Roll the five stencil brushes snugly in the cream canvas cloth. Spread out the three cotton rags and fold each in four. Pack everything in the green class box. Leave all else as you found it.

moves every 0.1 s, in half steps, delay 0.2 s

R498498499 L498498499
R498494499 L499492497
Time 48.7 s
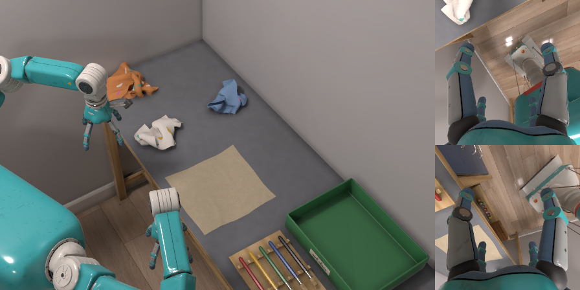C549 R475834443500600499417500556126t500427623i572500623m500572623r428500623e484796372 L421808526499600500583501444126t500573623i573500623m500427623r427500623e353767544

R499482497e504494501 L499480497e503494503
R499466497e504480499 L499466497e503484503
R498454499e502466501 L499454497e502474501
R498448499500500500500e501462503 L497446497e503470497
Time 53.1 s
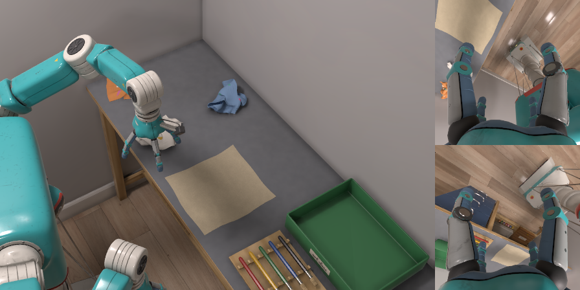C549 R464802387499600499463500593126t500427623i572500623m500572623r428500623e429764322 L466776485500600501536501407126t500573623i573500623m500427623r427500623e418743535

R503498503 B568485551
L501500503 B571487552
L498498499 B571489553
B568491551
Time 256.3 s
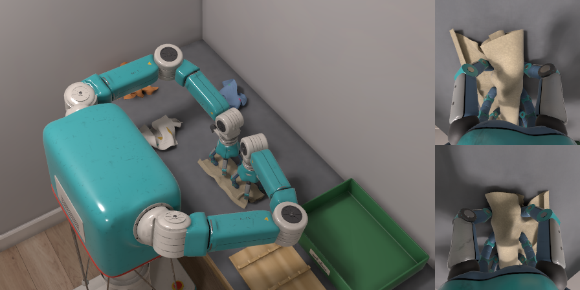C549 R537868517498600499402499520057t500465623i534500623m500536623r467500623e555813448 L517868543498600499520502598054t500534623i536500623m500466623r464500623e467796593

R500500500497500503500 L500498500499502504500
R502498501495500509500 L500496500495502509500r512500498
R502498501492500512500 L500496500492500512500
R502498501491500514500t500507499 L499496502491500514500
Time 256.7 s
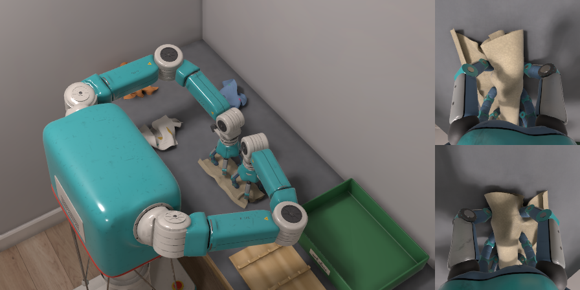C549 R537868517497600498402497520057t500466623i533500623m500536623r467500623e555813449 L517868543496600498521503598054t500534623i536500623m500466623r465500623e467796592

R502498501490500516500 L499496502490500516500
R502498501490500518500 L502496501490502516500i489500498
R502498501488500517500 L501498503490502516500
R502498501488500515500 L499498502490500516500
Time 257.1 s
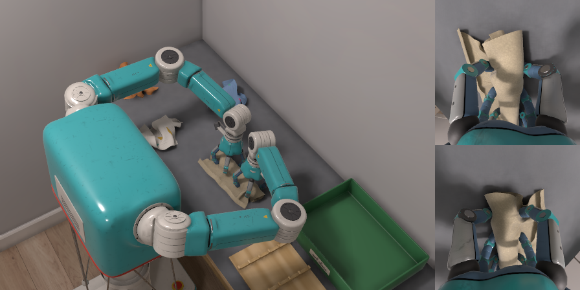C549 R538867518487599491403489521056t500466623i533500623m500536623r467500623e554813451 L517867544486599491519512597054t500534623i535500623m500467623r465500623e468799592

R502500501490500516500 L499498502490500516500
R502500501490500518500 L500498500490502516500
R502500501490500518500 L500498500490502516500
R502500501490500518500 L499500502490502516500
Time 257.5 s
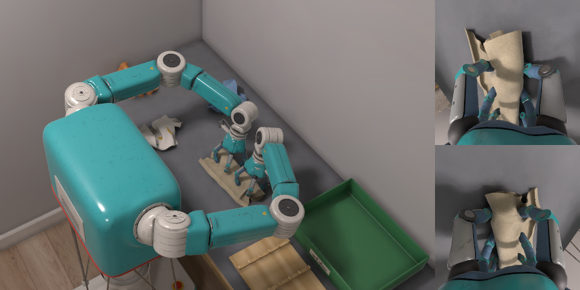C549 R538867518476596484405480522056t500466623i533500623m500536623r467500623e553813454 L518866544476596483517521596054t500534622i535500623m500467623r465500623e469801589

R502500501490500518500 L499500502490502518500
R502502501490500518500 L499500502490502518500
R500502500490500518500 L499500502490502516500
R500502500490500518500 L500500500490502516500
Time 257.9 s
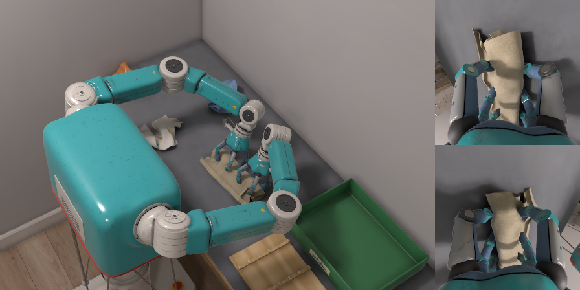C549 R539866518465591477408470524056t500466622i533500623m500536623r467500623e552814458 L518865544465590476514530594053t500533622i535500623m500467623r465500623e471804586

R500502500488500517500e491498526 L500500500490502516500
R500502500488498517500 L499502502490502516500
R500502500490498518500e488498530 L499502502490502516500
R500502500490500516500 L499502502490502516500
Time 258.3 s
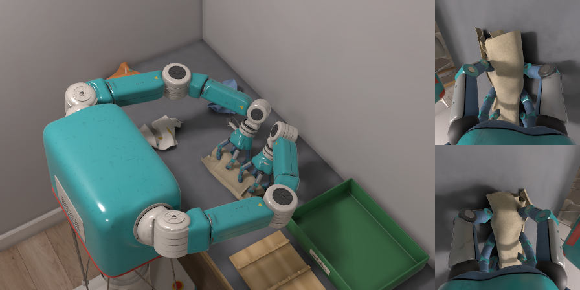C549 R539865518455584470411462527055t500467622i533500623m500536623r467500623e550814463 L519865545455584470511539592053t500533622i535500623m500467623r465500623e474807581

R500504500491500514500e487500525 L498502499493500514500
R500504500494500513500 L498502499494500513500
R498502499497500509500
L496502499499502504500
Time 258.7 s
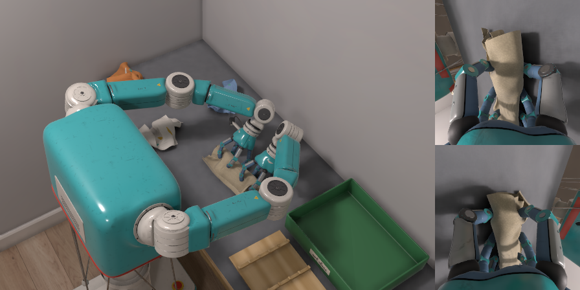C549 R540865519447577465415456530055t500467622i532500623m500536623r467500623e547813469 L519864545447577465506545589053t500533622i535500623m500467623r465500623e477809573

hold
hold
R501502503504500495500e503490497 L501500503504502495500t500494499m500510498
R506502506508500490500t500502500i495500499m500492498r506500499e506480494 L506500506508502488500t500498500i494500499m500505499r506500499
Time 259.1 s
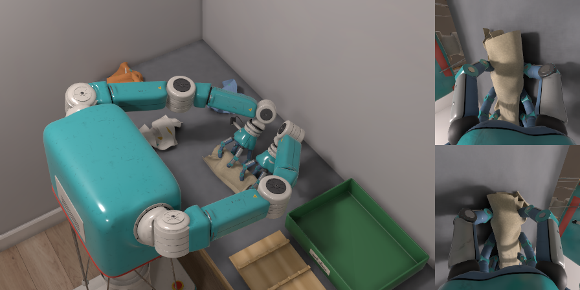C549 R540865519445576464417454530055t500467622i532500623m500536623r467500623e546813471 L519864545445575463505547588053t500533622i535500623m500467623r465500623e478810570

R512500508512500485500t500494501i504500500m500501500r496500500e510476491 L512498508512500485500t500505501i502500500m500496500r498500500
R516498510514500484500t500490501i511500500m500507500r490500500e511478487 L516496510512500483500t500510501i508500500m500491500r492500500
R516498510515500482500t500489501i512500500m500508500r489500500 L516496510514500479500t500511500i509500499m500490500r491500500
R513498511514500479500t500488501r491500500 L514496509514500479500t500511500i507500500r492500500
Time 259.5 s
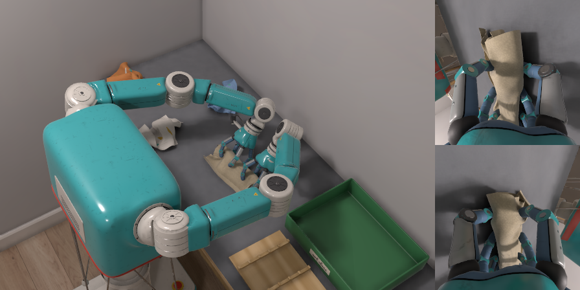C549 R542865520452582468413460528057t500466623i534500623m500537623r466500623e548809469 L521864546452582468509541591056t500534623i537500623m500465623r464500623e477808573

R514496509516500478500t500489500i504500500r494500500 L512494508514500477500t500509500i503500500r496500500
R512496508517500476500t500491500i501500500 L513494506515500475500m500499500
R509494505517500476500t500493500r499500500 L511492506515500474500t500501500
R506492506517500476500t500500501 L507490505515500475500t500497500
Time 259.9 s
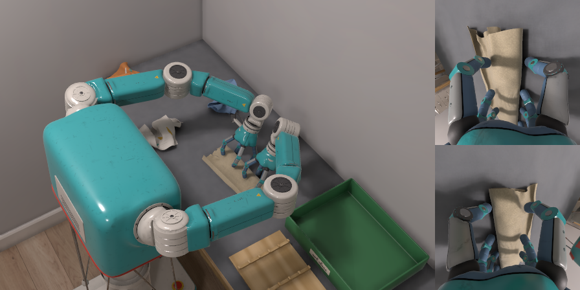C549 R546865523466591478407471524075t500455623i544500623m500544623r456500623e550805466 L525864549466591478515529595077t500546623i544500623m500456623r456500623e475804579

R507492505517500476500t500504500r501500500 L505492504514500477500
R505492504515500480500 L505494504514500479500
R502494501508500488500 L503494503508500488500
Rm500499500 L500496500
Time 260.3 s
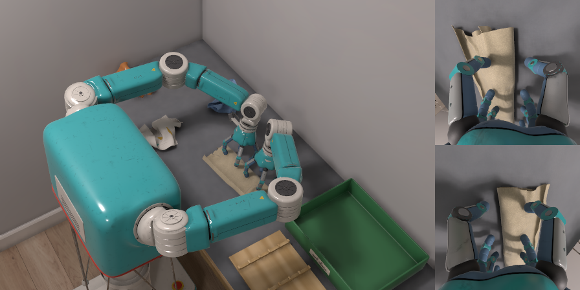C549 R548864524484598490403486521076t500455623i544500623m500544623r456500623e553800459 L527863550484598489519514597075t500545623i544500623m500456623r456500623e471798586

Rt500501500
R500498500
hold
hold
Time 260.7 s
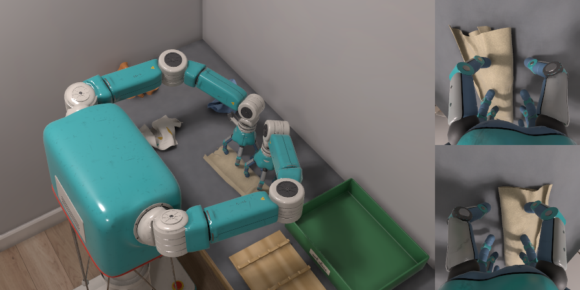C549 R548864524486599491403488521075t500456623i544500623m500544623r456500623e553800458 L528863550486599491520512597074t500544623i544500623m500456623r456500623e471797587

R497490497504500495500t500494500i506500500m500506500r494500500 L497490497504500495500t500506500i506500500m500494500r494500500
R493480495508502490500t500487500i513500500m500515499r487500500 L493480495508500490500t500512500i513500500m500487500r487500500
R490472492508502488500m500513499 L487472494508500488500
R484472490508500488500m500508500 L486472491508500488500t500507500m500492500
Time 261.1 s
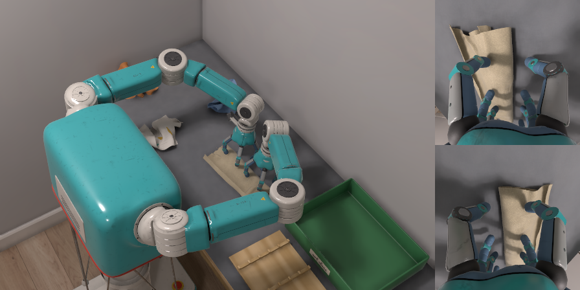C549 R548862524489599493403491521086t500450623i549500623m500550623r451500623e554798457 L527861550489599493520509598085t500550623i549500623m500451623r451500623e470795588

R481480487506500489500m500502500 L481478487506500489500
R476486483505500491500 L476486483505500491500
R474492483505500493500 L472492482505500493500
R475494481504500495500 L474494483
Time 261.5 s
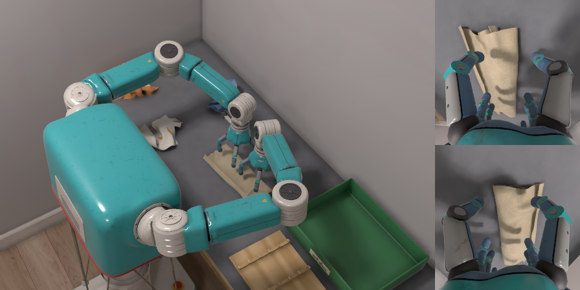C549 R545858522496600498402497521100t500443623i556500623m500557623r444500623e555795454 L524857548497600498520503598099t500557623i556500623m500444623r444500623e469791590

R478496484 L477496486501500496500
R483496488501500498500 L483496488
R489496494 L489496494
hold
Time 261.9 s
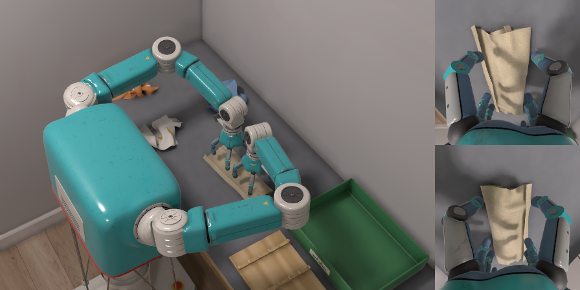C549 R540857519500600500402500521100t500443623i557500623m500557623r443500623e556794450 L519857545500600500520500598100t500557623i556500623m500444623r444500623e467789592

R498498499
hold
Rt500497500i503500500m500503500r497500500 L500498500t500503500i503500500m500497500r497500500
R504504501t500495500i505500500m500505500r495500500 L504504501t500505500i505500500m500495500r495500500
R507512505m500504500 L505512504
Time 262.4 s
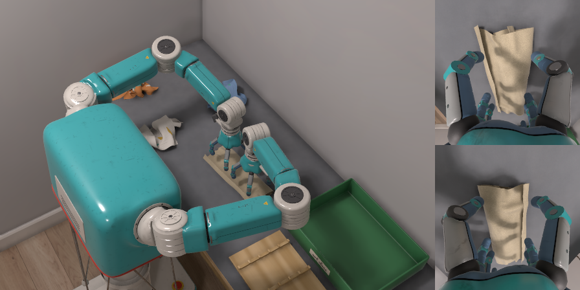C549 R539857519500600500402500521100t500443623i557500623m500557623r443500623e556794450 L519857545500600500520500598100t500557623i557500623m500444623r443500623e467788593

R510516508 L509518505m500497500
R510518508 L511518506
R508520507 L509520505
R505522504 L505522504
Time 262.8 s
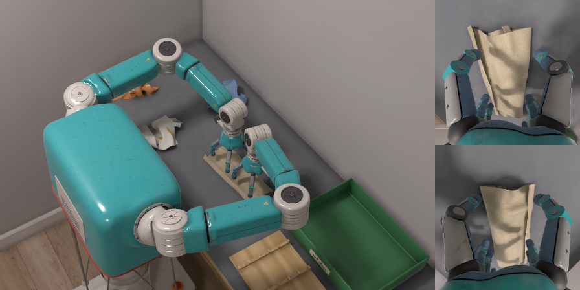C549 R541860520500600500402500521109t500439623i561500623m500561623r439500623e556795451 L520860546500600500520500598109t500561623i561500623m500439623r439500623e467790592

R503520503499500502500 L503522503500500500500
R502520501 L502520501499500502500
R500520500499500502500 L499518497
R498516499 L498514499499500502500
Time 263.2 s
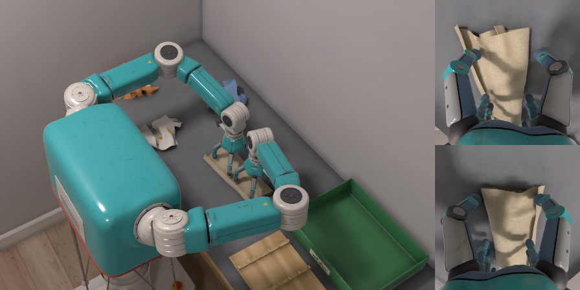C549 R543866521499600499402499521109t500439623i561500623m500561623r439500623e555798452 L522865547500600500520500598109t500562623i561500623m500439623r439500623e468793592

L498508499
hold
hold
hold
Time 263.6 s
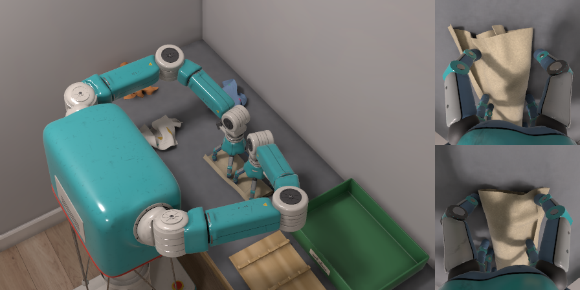C549 R543868521499600499402499521109t500438623i562500623m500561623r439500623e555800452 L522868547498600499520501598110t500562623i561500623m500439623r439500623e468796591

R496500499t500511500i491500500m500492500r509500500 Lt500489500i492500500m500508500r509500500
R495500496t500514500i488500500m500488500r513500500 L497496497t500486500i488500500m500512500r512500500
Ri488500500m500488500r513500500 L495498496i488500500m500512500r512500500
R495502496i487500500m500488500r513500500 L495498496i488500500m500512500r512500500
R493502495499500502500t500505500i487500500m500488500r513500500 L494498498t500497500i488500500m500512500r512500500
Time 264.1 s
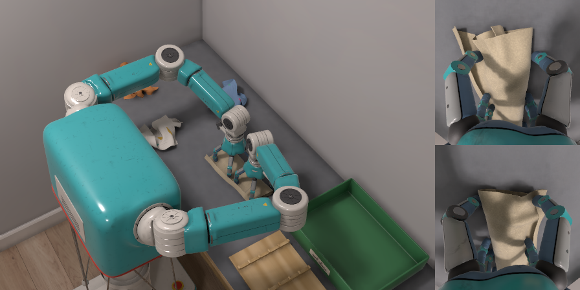C549 R542868521499600499402499521097t500444623i557500623m500555623r445500623e555800452 L522868547498600499521501598096t500554623i555500623m500445623r445500623e468796591

Rt500505500i487500500m500488500r512500500 L494498498t500496500i488500500m500512500r512500500
R495502496t500507500i489500500m500495500r505500500 L495498496t500494500m500505500r507500500
R495502496t500508500i495500500m500500499r505500500 Lt500492500i495500500m500505500r501500500
R495502496499500502500t500509500i495500500 L495500496t500496500i499500500r500500499
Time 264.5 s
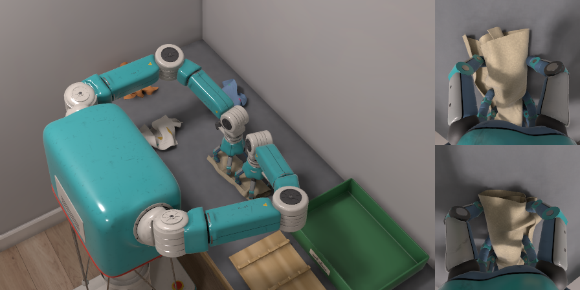C549 R542868520499600499402499521080t500452623i544500623m500545623r456500623e555800452 L521868546498600499520501598076t500547623i545500623m500458623r453500623e468795591

R495502496t500505500 L493500495t500495500
R493502495t500505500m500499500r505500500 Lt500497499i495500499m500505499r505500500
R491502495t500505500m500499500r505500500 L495498496497500501500t500493499i489500499m500510498r511500500
L495498496t500489499i484500498m500515497r517500499
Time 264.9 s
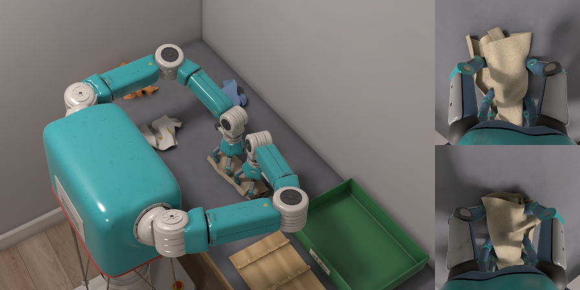C549 R541868520499600499402499521076t500458623i540500623m500547623r458500623e555800452 L520868546498600499520501598071t500544623i544500623m500459624r451500623e468795592

R494502494t500501500i499500500m500498500r502500500 L495498496500500500500t500489499
R492502493t500505499i493500499m500492500r507500499 L495500496m500515497
Rt500509498i487500498m500486499r513500498 L495500496t500489498i485500497r517500498
R493502495t500511498i485500497m500484498r515500497 L495500496
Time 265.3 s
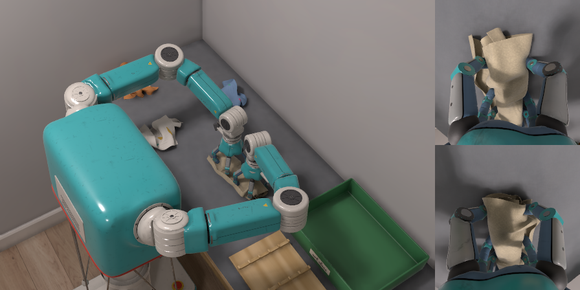C549 R540868519499600499402499520075t500459623i540500623m500548623r459500623e555800451 L519868545498600499520502598070t500544623i542500623m500461623r452500623e468795592

R493502495m500484498r516500497
Rt500510498i486500497m500483498 L497500497m500515497
R496502499i487500497r515500497
Rm500482498 Lt500488498
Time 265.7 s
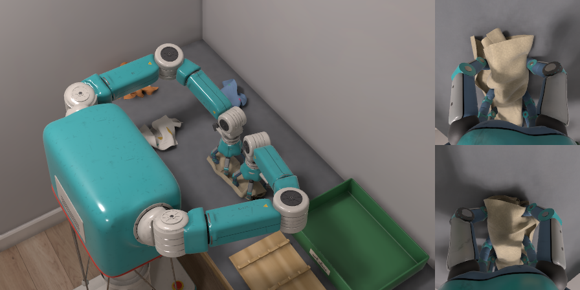C549 R539868519498600499402499520071t500462623i536500622m500546623r460500623e556800451 L518868545498600499521502598070t500544623i539500623m500461623r453500623e468795592

Rt500509499r515500498
R496502499499502502500
hold
Rt500509498i489500498m500481498r516500497
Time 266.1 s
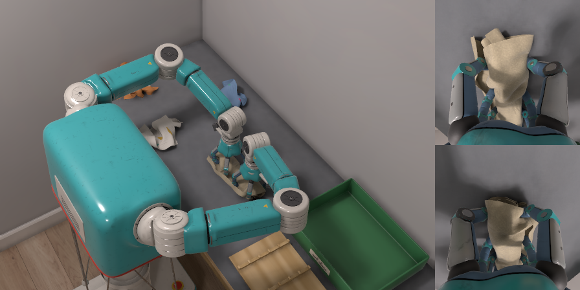C549 R539868518498600499402499520069t500463623i533500622m500546623r461500623e556800451 L518868545498600499521502598070t500544623i539500622m500461623r453500623e468795592

hold
R498502499t500506499i492500499m500484499r513500498 Lt500490499i491500499m500512498r514500499
R499502502501502498500t500491503i509500504m500499503r497500503 L501500498501498496500t500504503i506500503m500496503r500500503
R499502502504502495500t500472503i530500504m500517503r477500503 L503500499502498494500t500521503i526500503m500479503r482500503
R499504502505502493500t500465500i538500501m500522501r471500501 L502500501505500493500t500527500i532500500m500468499r476500500
R499506496504502495500i542500496m500524497r472500497 L499502502505500493500t500522497i535500496m500467495r477500497
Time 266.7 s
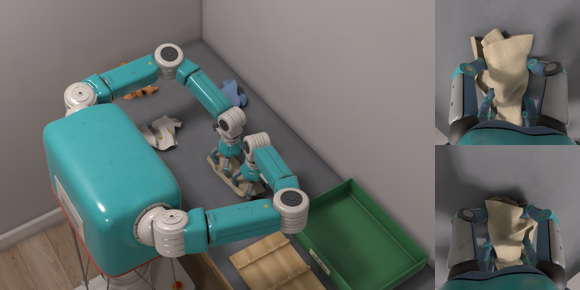C549 R539868519499600499402499520071t500463623i533500623m500547624r460500623e556800451 L518868545499600499521501598072t500545624i540500623m500460624r453500624e468795592

R497512490501502496500t500486497i543500491m500513497 L496506501504500495500i531500492m500483496r488500497
R497512490t500495498i538500486r493500498 L496504499i521500492m500495499
R494506492503500497500i524500487 L494500498i513500494
Rt500501500i507500496 L494496498501500496500i503500499
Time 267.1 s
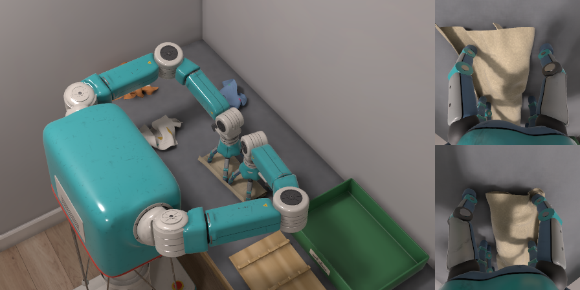C549 R540867519503600501402502521126t500428624i567500626m500571624r430500624e556799451 L519868545502600502521498598126t500572623i572500623m500427623r428500623e468794592

R494500494i491500505 L495496496t500499500i492500504
R493500495i486500508 L497496497t500499500i489500505
R493500495501500496500i488500506 L496498499m500501500
R493500495i493500503 L494498498503500499500i495500501
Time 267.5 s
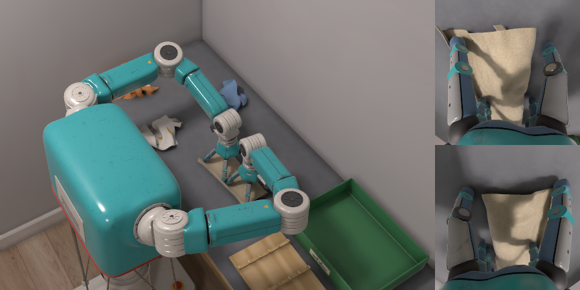C549 R539868518503600502402503521126t500427623i586500617m500573623r427500623e556799450 L518868544504600502521497598126t500573623i582500620m500427623r427500623e467794592

R495500496i494500503 L495498496i496500501
R495500496501498498500i493500502 L495498496501500498500i496500501
R493500495m500499500 L495498496i497500501
R493500495503500497500i493500502 L495498496501500498500
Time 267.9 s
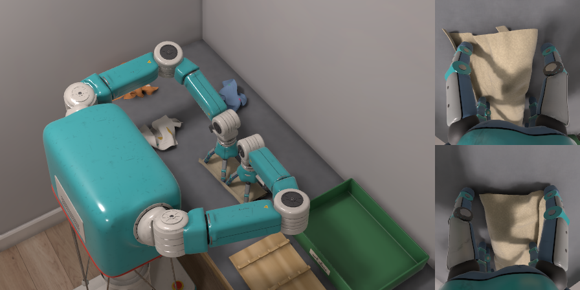C549 R538868518504600503402504521126t500427623i577500622m500573623r427500623e556799449 L517867544504600503521496598126t500572623i574500622m500428623r427500623e467793592

R495500496 L495498496i498500501
R495500496i494500503 L495498496501498496500
R493500495 L495498496
R493500495503500497500 L495498496501500498500i499500501
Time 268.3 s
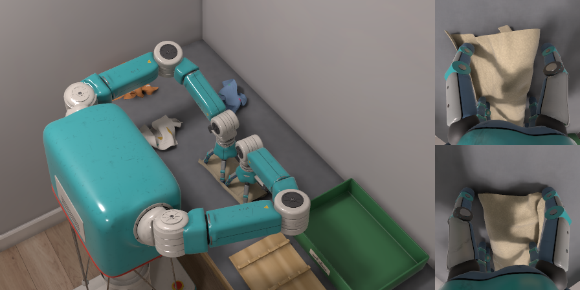C549 R537868517505600504402504520126t500427623i574500622m500573623r427500623e556799449 L516867543505600504521495598126t500572623i572500623m500428623r427500623e467793592

R493502495 L495498496
R493502495 L495498496501500498500
R493502495503502499500
R493502495 L495500496501500496500i501500500
